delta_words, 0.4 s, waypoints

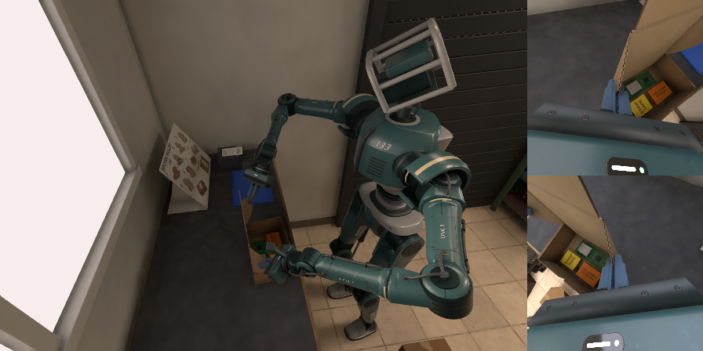R -104 759 766, -39 74 -54, -81 1 59, 2. L -53 777 491, -65 64 41, 53 0 85, 2. Base. Camera 944, -4 64 77, 100 6 0

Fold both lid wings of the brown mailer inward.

R right 11 down 1 near 9 cw 15 tipleft 1 close 1 L right 7 down 3 away 12 ccw 15 close 1 B500500500
